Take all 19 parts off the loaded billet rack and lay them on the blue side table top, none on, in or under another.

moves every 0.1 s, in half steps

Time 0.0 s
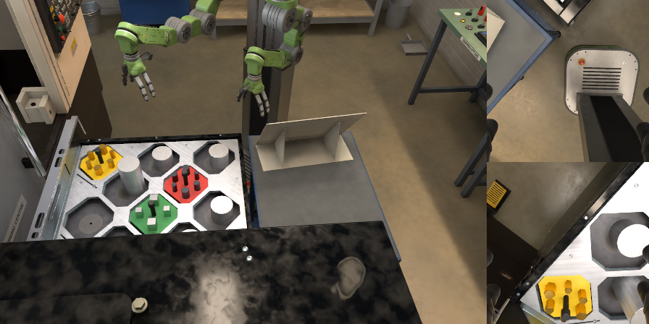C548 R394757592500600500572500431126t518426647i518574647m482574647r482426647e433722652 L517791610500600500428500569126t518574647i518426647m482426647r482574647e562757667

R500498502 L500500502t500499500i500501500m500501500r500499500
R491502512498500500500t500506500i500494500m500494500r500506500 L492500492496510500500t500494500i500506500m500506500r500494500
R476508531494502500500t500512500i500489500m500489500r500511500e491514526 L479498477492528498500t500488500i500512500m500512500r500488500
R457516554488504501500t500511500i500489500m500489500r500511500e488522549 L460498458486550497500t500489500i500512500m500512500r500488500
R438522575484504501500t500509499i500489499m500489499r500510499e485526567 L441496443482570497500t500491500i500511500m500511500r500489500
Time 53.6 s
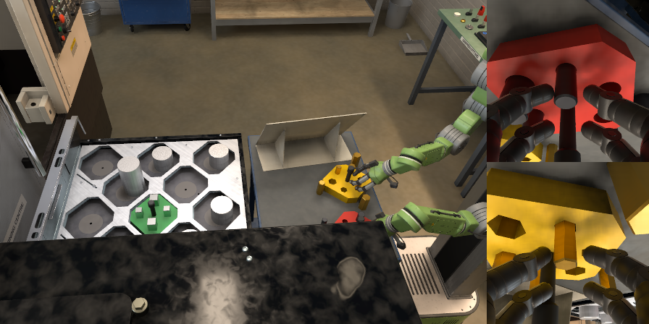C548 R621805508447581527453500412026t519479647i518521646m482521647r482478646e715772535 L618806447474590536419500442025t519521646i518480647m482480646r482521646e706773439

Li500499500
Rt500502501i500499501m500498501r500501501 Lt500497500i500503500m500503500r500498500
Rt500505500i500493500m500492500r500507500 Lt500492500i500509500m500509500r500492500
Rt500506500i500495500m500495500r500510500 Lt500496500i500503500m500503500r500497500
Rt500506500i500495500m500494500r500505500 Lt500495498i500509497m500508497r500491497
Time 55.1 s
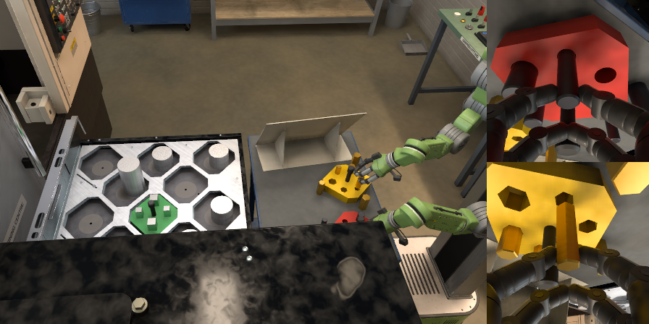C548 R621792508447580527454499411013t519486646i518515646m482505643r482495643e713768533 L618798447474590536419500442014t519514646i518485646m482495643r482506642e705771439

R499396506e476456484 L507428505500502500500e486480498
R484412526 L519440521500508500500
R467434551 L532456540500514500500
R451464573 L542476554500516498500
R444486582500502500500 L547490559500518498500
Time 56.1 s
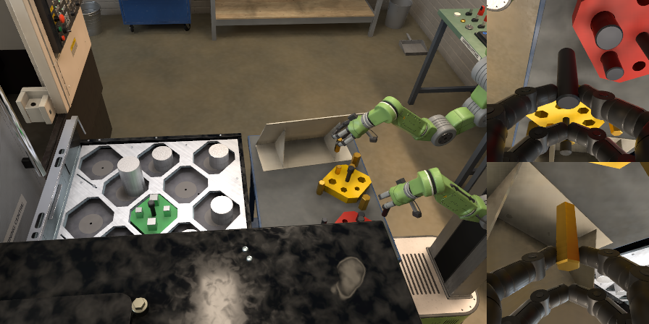C548 R598773540448581528452500412013t519486646i518515646m482505643r482495643e696760536 L637786470483590540407499463014t519514646i518485646m482495643r482506642e714768444

R473572538 L522554526502508500500
R491594517 L512566510500504500500
R499600504 L506566503
R505598497 L502556498
R505588497 L502544498
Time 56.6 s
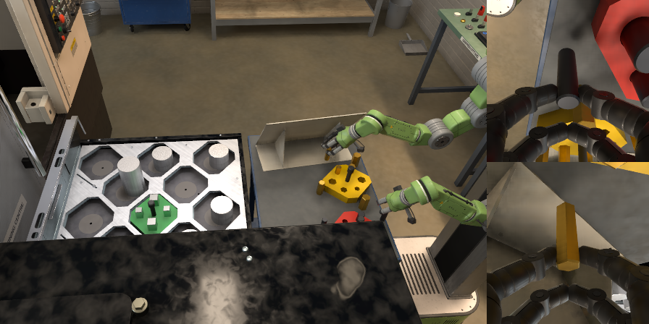C548 R594796545448581529452500412013t519486646i518515646m482505643r482495643e700768539 L640802473485590541406500467014t519514646i518485646m482495643r482506642e720775445

R505566497 L502528498
R504540499 L504518501
R504516499
hold
R502498498
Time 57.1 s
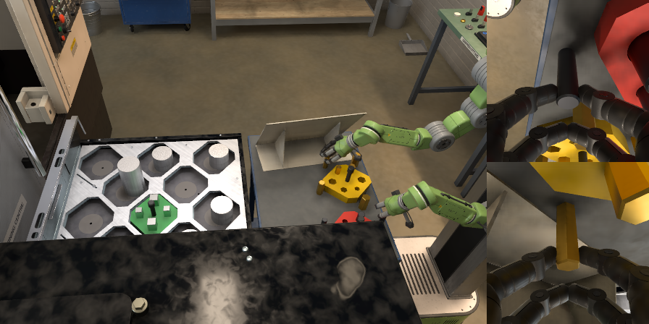C548 R594806545448580528452500412013t519486646i518515646m482505643r482495643e702771539 L640807473485590541406499467014t519514646i518485646m482495643r482506643e722777445

hold
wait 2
R502498500t500509496i500486495m500492496r500508496 L502500500t500492497i500512496m500507497r500493497
R502500500t501500500i500499500m500499500r500501500 L502502500t500499500i500501500m500501500r500499500
Rt500499500i500501500m500501500r500499500 Lt500501500i500499500m500499500r500501500
R502500500t500499500i500501500m500501500r500499500 L502500498t500502500i500499500m500498500r500501500
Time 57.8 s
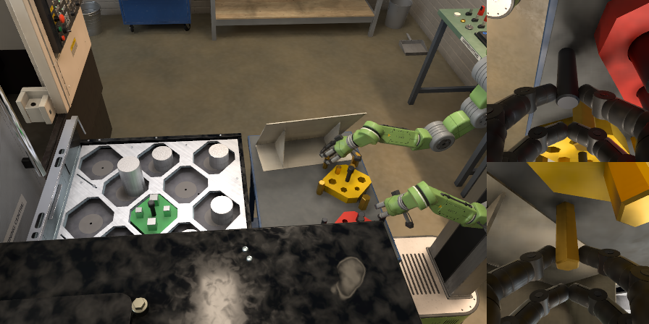C548 R594807545447580528452500412016t519484647i518516647m482507644r482493644e702771539 L640807473485590541406499467017t519516646i518483647m482493643r482507643e722777445

Rt499499500i500502500m500502500r500498500 Lt500502499i500499499r500502499
R502496500t500498500i500502500m500502500r500498500 L500496500t500503500i500498500m500498500r500503500
R502488498498500498500t500491499i500508499m500512501r500488501 L500486500t500508500i500491500m500488502r500513502
R502476498497500495500t500486499i500513499m500519502r500481502 L500470500t500514501i500486500m500480503r500520503
R505460493494500489500i500511500m500519502r500481502e478472498 L494450499498504500500t500514501i500485500m500478503r500521503e492496501
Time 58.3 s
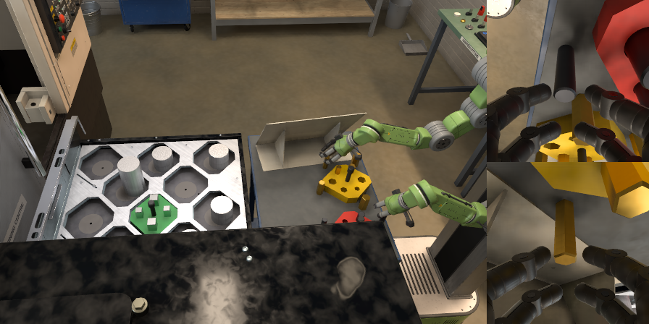C548 R594805545449581527452500412032t519475646i518523646m482517645r482483645e701770539 L639804473485590541406499467033t519525646i518475647m482483645r482518645e721776445

R509446485490500484500t499494500 L480434499496508499500t500509500i500491500m500484502r500516502
R517448468489498480500m500507501r500493501 L452444498492514497500m500491501
R526458456488498476500 L430462496489520494500
R531466448488498476500 L422472495487524496500t500501500m500498500
R529472450490498478500r500499500 L424476493486524498500r500501500
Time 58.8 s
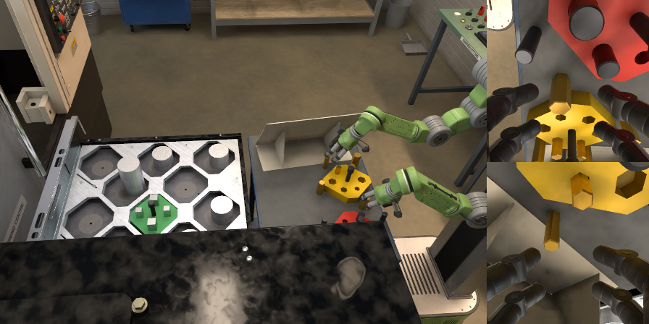C548 R599793536464591518453499412045t518469646i518530647m482530647r482470647e694761537 L626792472493593536402500481051t519533646i518467647m482467647r482533647e700767446

R525478462493500483500 L444482495490518500500m500499500
R518484477496500489500 L466488498494510501500
R512492490 L488494500496504501500
R507498497498500498500
L504498501500500502500
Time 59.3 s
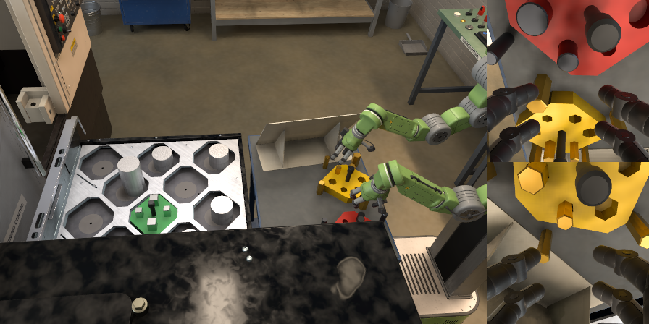C548 R603790530471595515453500412045t518469646i518530647m482530647r482470646e692758536 L617790471497595531400500490051t519534647i518467647m482467647r482534647e690761447

hold
hold
hold
R502530500t500505500i500495500m500495500r500505500 L500530500t500495500i500505500m500505500r500495500
R504560501500502500500t500510500 L500562500e512524500
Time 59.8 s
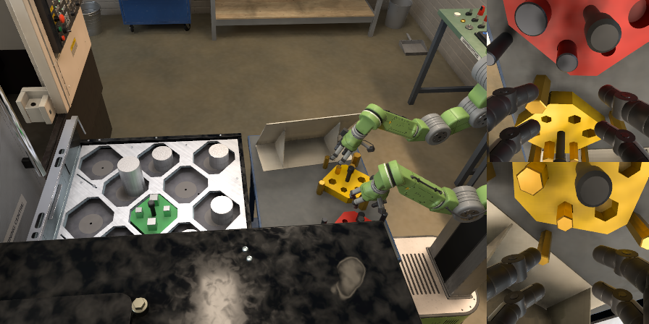C548 R603793530472595515453500412043t518470646i518529647m482529647r482470646e692759536 L617792472497595531400499490050t519533647i518467647m482467647r482533647e690763447

R504572501500504500500t500504500i500495500m500495500e506516501 L502572500t500495500i500505500m500505500r500495500e514528498
R502562500t500504500i500495500m500495500r500505500e512522502 L502562500t500495500i500505500m500505500r500495500e508514499
R504540499t500502500i500495500m500495500r500505500 L502540500t500498500i500502500m500502500r500498500
R504516501i500496499m500496499r500504499 L504518499500498502500t500495499i500507498m500508498r500493498
R504504501t500509497i500488496m500488496r500511496 L504506499t500498500i500502500m500502500r500498500
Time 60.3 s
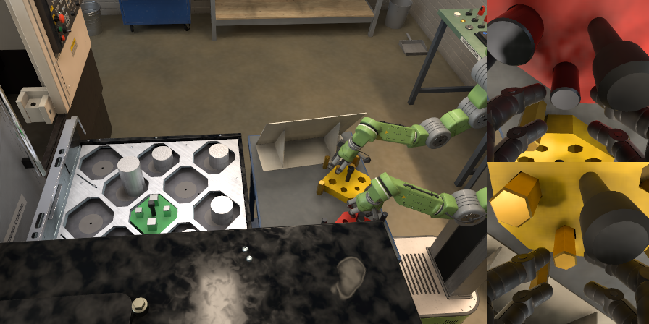C548 R603806530472595515452500412027t518478646i518522647m482522647r482478646e694764536 L617806472497595531400500490036t519526646i518474646m482474647r482526646e693767447

Rt500502499i500496499m500496499r500503499 Lt500495499i500507499m500507498r500493499
Rt500506498i500490497m500490497r500509497 L502498500t500489497i500515496m500515496r500485496
Rt500496502i500506502m500505502r500495502 Lt500500501i500499501m500499501r500501501
Lt500504501
Ri500508503r500494503 Lt500506502i500493502
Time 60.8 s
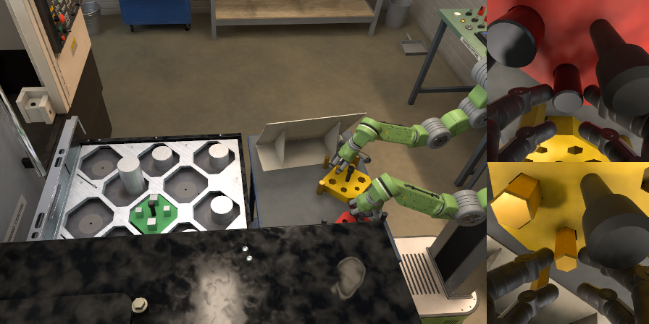C548 R603806530472595515452500412023t518480646i518519646m482517646r482481645e694764536 L617806471496595531401499490028t519522646i518478646m482480646r482521646e694767447

Ri500503501
Rt500506500i500494500m500496501r500504501 Lt500494500i500506500m500507500r500493500
Rt500511500i500488499m500491500r500511500 Lt500487500i500513500m500513500r500488500
Rt500505499i500492498m500494499r500507498 Lt500487500i500513500r500487500
Rt500508496i500486494m500487494r500514494 Lt500499499i500503499m500502499r500498499
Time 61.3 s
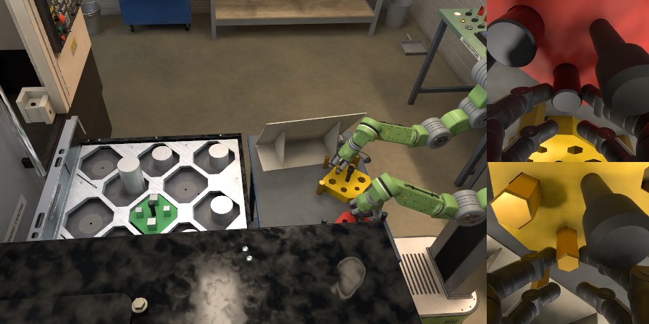C548 R603806530472595515452500412016t518485647i518516647m482514646r482486647e694764536 L617806471496595531401499490021t519517648i518480649m482486647r482515647e694767447

Rt500514492i500478489m500481490r500519490 Lt500495496i500513494m500507496r500493496
Rt500516492i500478489m500481490r500518491 Lt500488493i500522489m500514491r500486491
Rt500517493i500477490m500486494r500514494 Lt500484492i500524488m500518490r500482490
Rr500513494 Lt500482493i500526489m500516493r500485493
R502488498 L502488500m500513495
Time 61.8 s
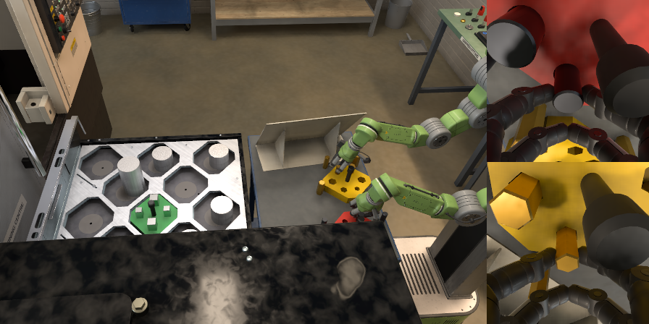C548 R603807530472595515452500412013t518485646i518515646m482506642r482495642e695764536 L617807472496595531401500490019t519517646i518482646m482495642r482506641e694767447

R502474498i500477489 L502474500
R502450500 L502450500m500512494e486486502
R504424501 L502422500e476478500
R491412503500506500500 L497410508500496500500
R473422506500516500500 L488418522500486500500
